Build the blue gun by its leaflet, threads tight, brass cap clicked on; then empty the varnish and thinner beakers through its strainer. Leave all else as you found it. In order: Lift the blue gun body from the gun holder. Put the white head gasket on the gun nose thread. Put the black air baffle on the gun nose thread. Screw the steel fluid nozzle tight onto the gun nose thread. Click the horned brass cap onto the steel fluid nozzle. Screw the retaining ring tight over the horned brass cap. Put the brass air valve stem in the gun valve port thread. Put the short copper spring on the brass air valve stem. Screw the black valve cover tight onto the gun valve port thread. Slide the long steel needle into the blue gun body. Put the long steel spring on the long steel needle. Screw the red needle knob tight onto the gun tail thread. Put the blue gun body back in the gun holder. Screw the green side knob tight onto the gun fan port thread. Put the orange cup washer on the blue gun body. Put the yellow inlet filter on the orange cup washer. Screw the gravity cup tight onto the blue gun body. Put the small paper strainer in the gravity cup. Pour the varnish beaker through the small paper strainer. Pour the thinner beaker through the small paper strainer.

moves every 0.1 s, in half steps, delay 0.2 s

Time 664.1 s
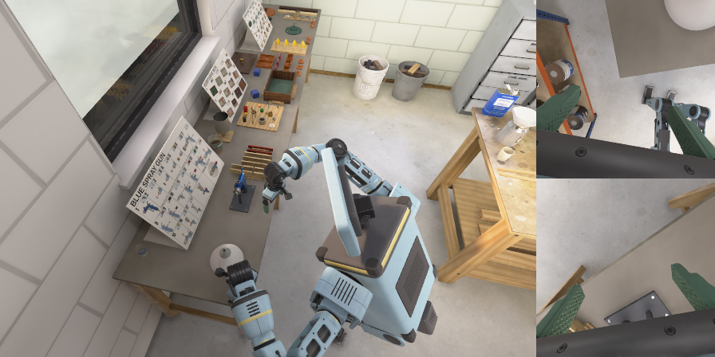C553 R509782432501600500443500418110e574738471 L480782331500600499557501582110e515740263

hold
R500496500 L500496500
R500486500e496502502 L500488500e504482500
R502474499e496498502 L502476499e508466498
R502466499e497486499 L502464499e509454500
R500458500e497478495 L500456500501500502500e510448502
R500448500501500502500e498472492 L500448500e511442503
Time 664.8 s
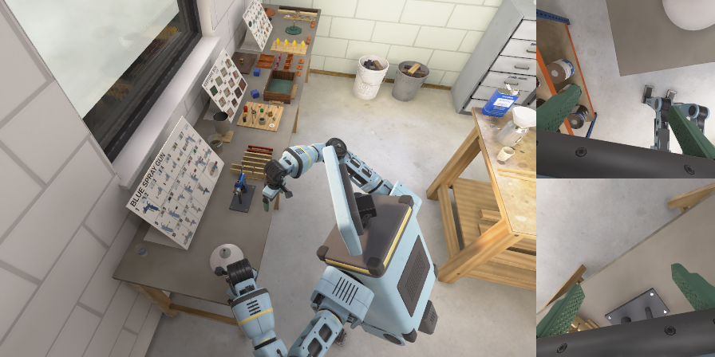C553 R510776431501600500443500418110e574737471 L481776331500600499557501582110e516733263

R500448500e501468493 L500448500e509444504
R500458500e501470493 L500458500e505452502
R500462500e500470496 L500464500e505454502
R500462500e502468495 L500462500e505452502
R500458500e501464493 L500458500e505452502
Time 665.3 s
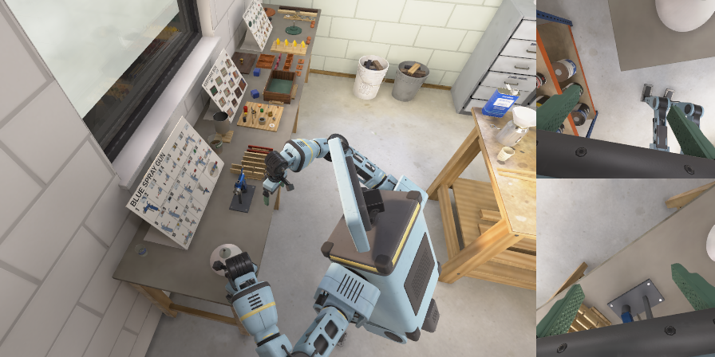C553 R509763431500600500443500418110e574728470 L481764331499600500557501582110e518719264

R500456500e501464493 L500456500e505452502
R500458500e501464493 L500456500e505452502
R500458500e501464493 L500456500e505452502
R500458500e501462493 L500458500e507452501
R500458500e503462492 L500460500e507452501
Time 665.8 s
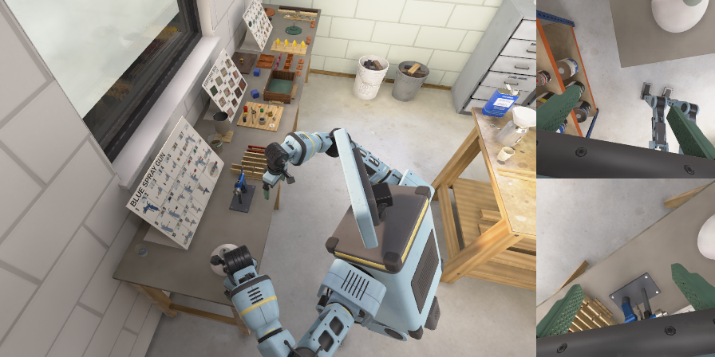C553 R509750431500600500443500418110e574719468 L481751331499600499557501582110e520705264

R500460500e503464494 L500460500e505454502
R500462500e503464492 L500460500e505454502
R500464500e503466494 L500464500e504454500
R500462500e503464492 L500462500e505450502
R500464500e504464491 L498462501e505448502
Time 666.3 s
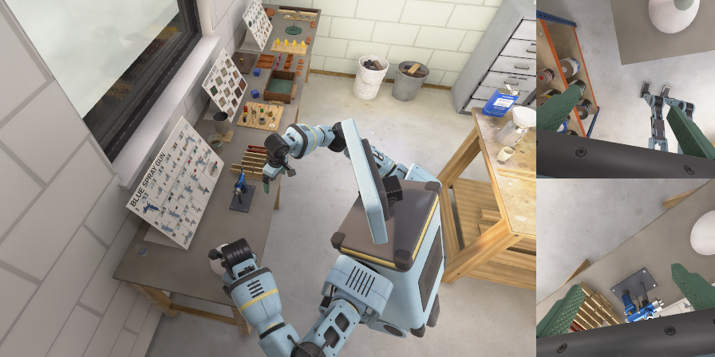C553 R510741431500600500443500418110e575709466 L481741330499600499557501582110e521693265

R500474500e504468491 L498472501e504450503
R498486501499500498500e503480494 L498486501e501464502
R498500501e498500496 L498498501499500498500
R498506501e497504499
hold
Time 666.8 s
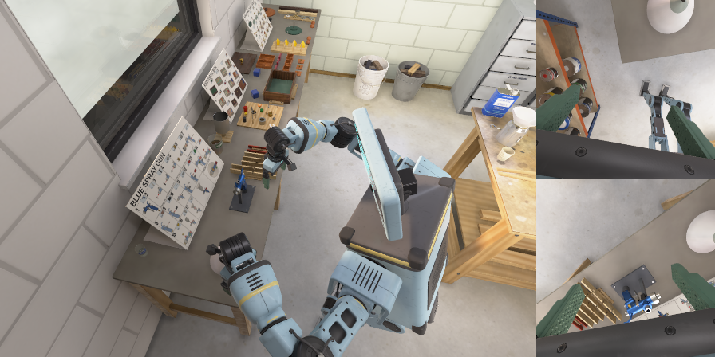C553 R509735431501600500443500418110e576703464 L480735331500600499557501582110e522682266

hold
hold
hold
B501498502
B502494505
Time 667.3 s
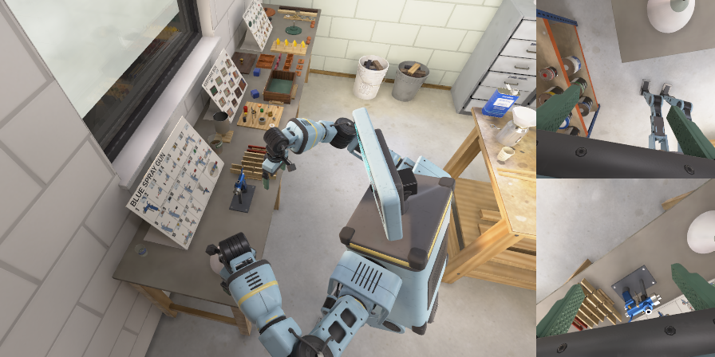C553 R509736431501600500443500418110e576703464 L480735331500600499557501582110e522682266

B504490508
B506485511
B508481514
B509478517
B510475520
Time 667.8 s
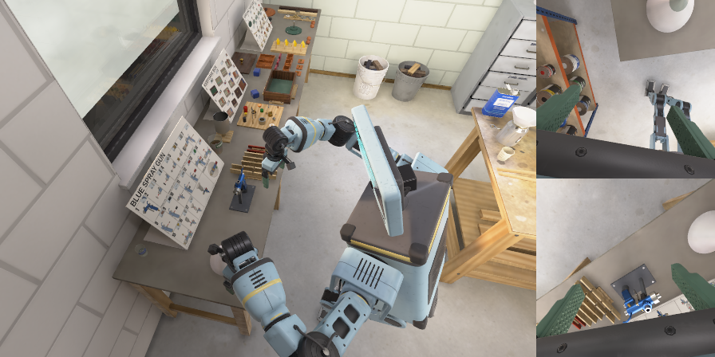C553 R508735434501600500446500416110e574702469 L483735332500600499554501584110e527682269

B512472523
B513469525
B514467526
B514465527
L500500500 B515464528
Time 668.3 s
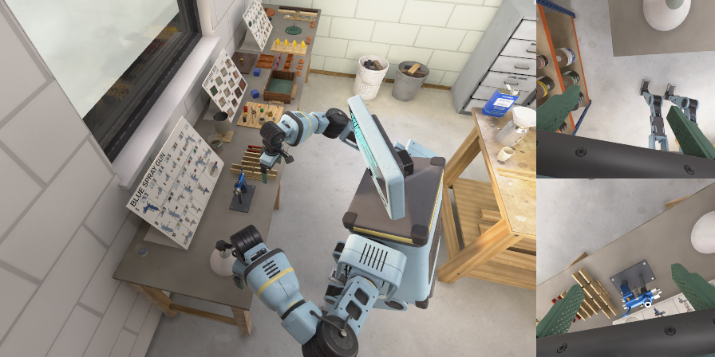C553 R505735441501600500454500411110e568702481 L489735338500600499547501588110e538682278

B516463530
B516463530
B516463530
B516463529
B515464528
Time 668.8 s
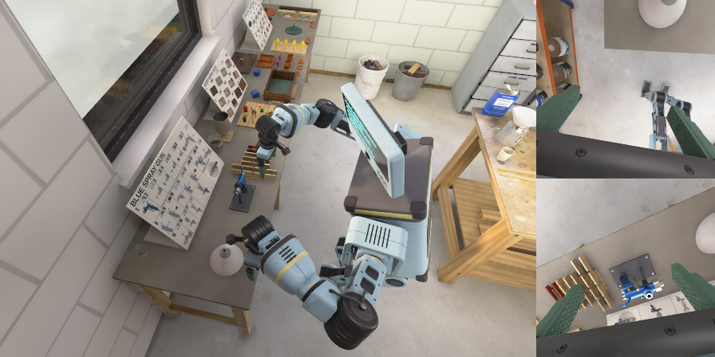C553 R501735450501600500464500407110e558702496 L496735345500600499536501593110e552682291

B514466527
B513468526
B513470524
B511473522
B510476519
